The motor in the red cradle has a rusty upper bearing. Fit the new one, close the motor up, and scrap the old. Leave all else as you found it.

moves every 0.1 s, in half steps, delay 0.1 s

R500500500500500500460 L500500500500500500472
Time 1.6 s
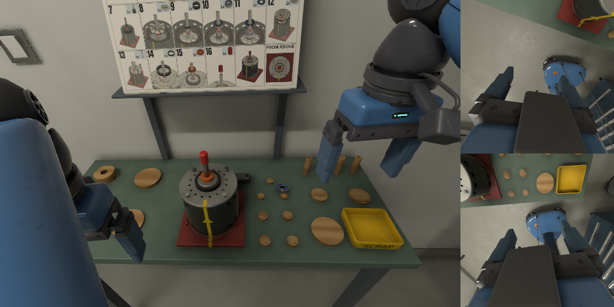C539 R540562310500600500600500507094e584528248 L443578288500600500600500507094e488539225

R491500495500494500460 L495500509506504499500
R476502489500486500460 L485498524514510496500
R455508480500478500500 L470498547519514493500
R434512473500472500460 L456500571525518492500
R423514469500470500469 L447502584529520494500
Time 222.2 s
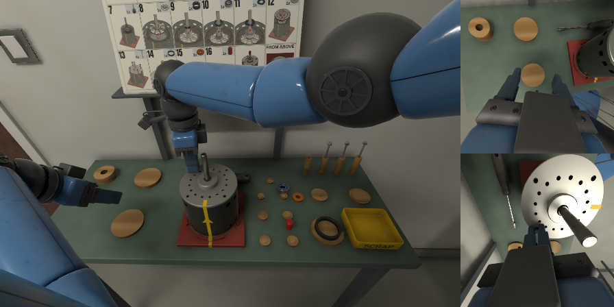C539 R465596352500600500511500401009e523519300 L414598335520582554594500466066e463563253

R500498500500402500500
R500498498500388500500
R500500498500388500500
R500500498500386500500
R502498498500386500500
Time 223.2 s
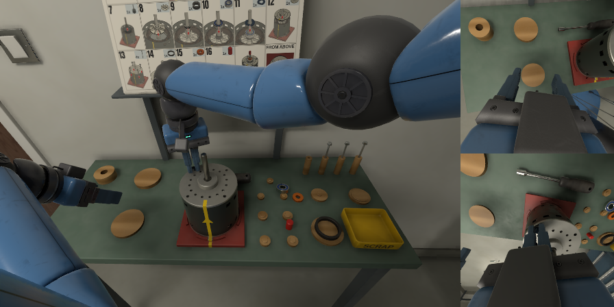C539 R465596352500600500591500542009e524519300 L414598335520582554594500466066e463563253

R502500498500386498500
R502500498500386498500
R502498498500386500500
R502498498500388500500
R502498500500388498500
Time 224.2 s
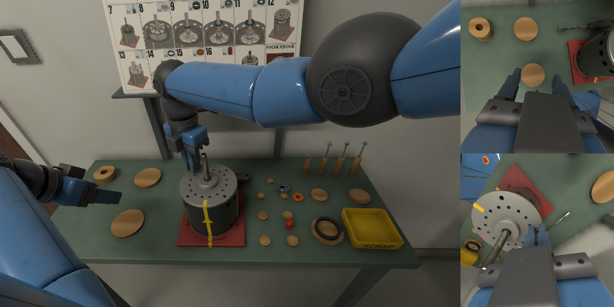C539 R465595352500600500413500550009e523519300 L414598335520582554594500466066e463563253

R502498500500386500500
R502500500500386500500
R502500500500394500514
R502500500500436500509
R500500500500478500500
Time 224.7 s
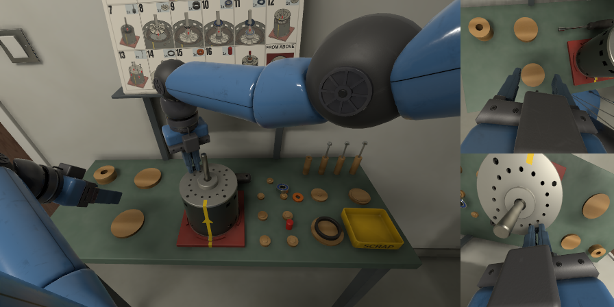C539 R465595352500600500414500448009e524519300 L414598335520582554594500466066e463563253

hold
hold
R500498500
R500498500500508500500
R500498500500548500500
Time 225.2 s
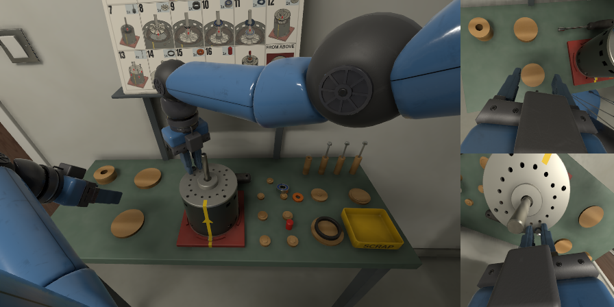C539 R465596352500600500420500440018e524519300 L414598335520582554594500466066e463563253

R500498500500592500500
R500500500500610500500
R500500498500614500500
R500498500500614500500
R502500500500612500500
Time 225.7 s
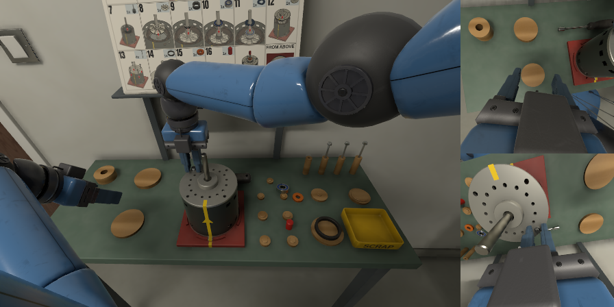C539 R465595352500600500401500516018e524519300 L414598335520582554594500466066e463563253

R502500500500614500500
R500500498500614500500
R500500498500612500500
R500500500500612500500
R500498500500614500500
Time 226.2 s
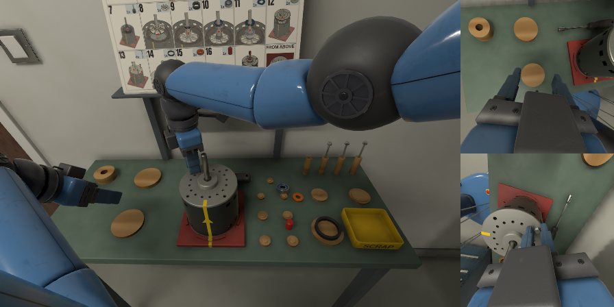C539 R465595352500600500469500595018e524520300 L414598335520582554594500466066e463563253

R500498500500614500500
R502500500500614500500
R502500500500612500500
R500500500500612500500
R500498500500614500500
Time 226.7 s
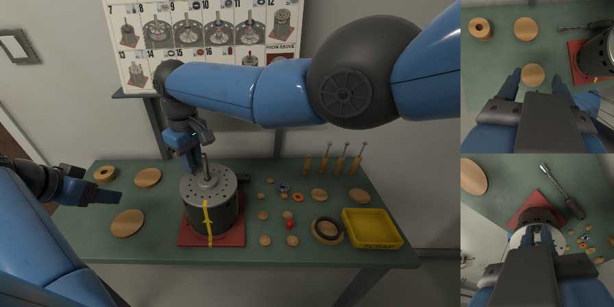C539 R465595352500600501562500579018e524519300 L414598335520582554594500466066e463563253

R500498500500614502500
R500500500500614502500
R500500498500614500500
R500498498500614500500
R500498500500614500500
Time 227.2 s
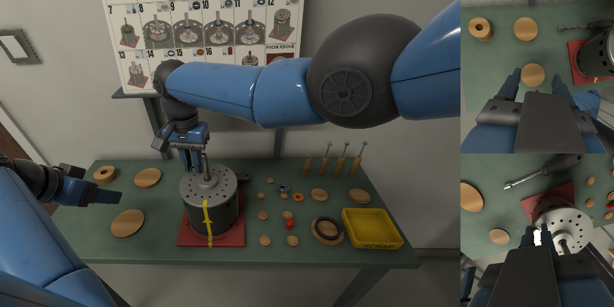C539 R465595352500600500596500471018e523519300 L414598335520582554594500466066e463563253

R500500500500612500500
R500500500500612500500
R500500500500606502482
R500498500500566502500
R502500500500522500500
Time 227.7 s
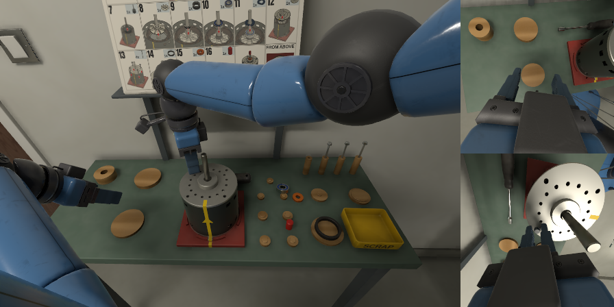C539 R465595352500600500521500402018e523519300 L414598335520582554594500466066e463563253

hold
hold
hold
hold
R502500500500452500500
R502500500500404500500
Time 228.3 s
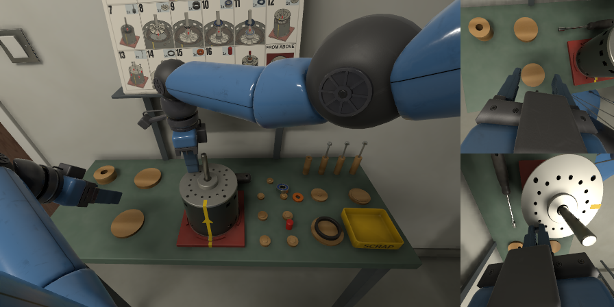C539 R465595352500600500517500401009e524519300 L414598335520582554594500466066e463563253

R502500500500388498500
R502500498500386498500
R502500498500386500500
R502500498500386500500
R502500500500386500500
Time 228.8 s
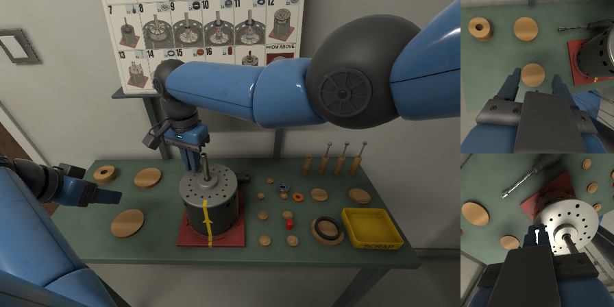C539 R465595352500600500595500468009e524519300 L414598335520582554594500466066e463563253

R502500500500388500500
R502500500500388500500
R502500498500386498500
R502500498500386498500
R502500498500388500500
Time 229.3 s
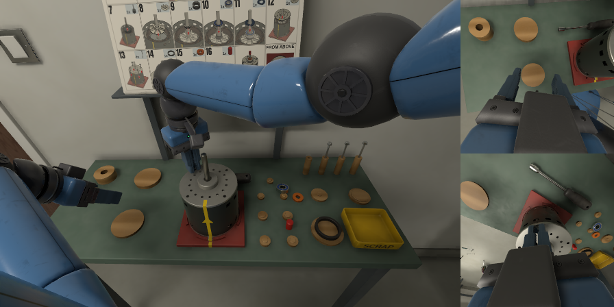C539 R465595352500600500579500561009e523519300 L414598335520582554594500466066e463563253

R502500500500388500500
R502500500500386500500
R502500500500386500500
R502500500500386498500
R502500500500386498500
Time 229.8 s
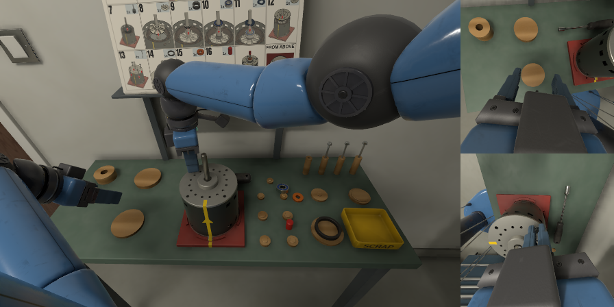C539 R465595352500600500472500596009e524519300 L414598335520582554594500466066e463563253

R502500500500388500500
R502500500500388500500
R502500500500386500500
R502500500500386500500
R502500500500386500500
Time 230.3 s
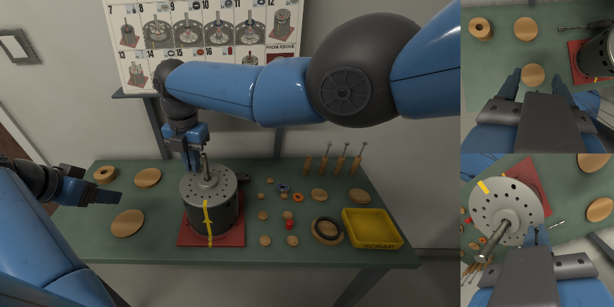C539 R465595352500600500402500520009e524519300 L414598335520582554594500466066e463563253

R502500500500386500500
R502500500500396500514
R502500500500436500509
R502500500500478500500
hold
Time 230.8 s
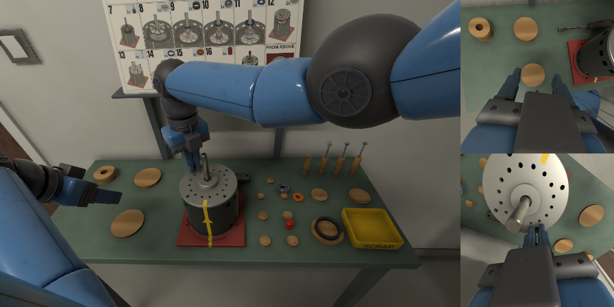C539 R465595352500600500420500441011e524519300 L414598335520582554594500466066e463563253

R500498500
hold
R498498498500508500500
R498500498500546500500
R500500500500588500500
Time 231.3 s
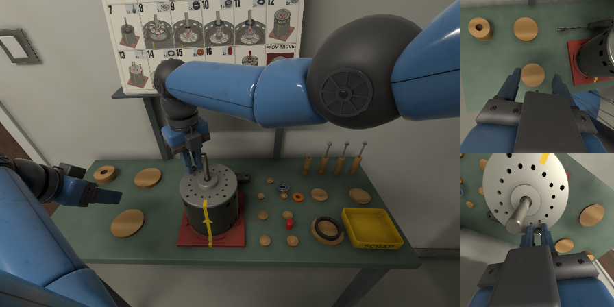C539 R465595352500600500415500447018e524519300 L414598335520582554594500466066e463563253

R500498500500606500500
R500498500500608500500
R500500500500608500500
R502500500500608500500
R500498500500608500500
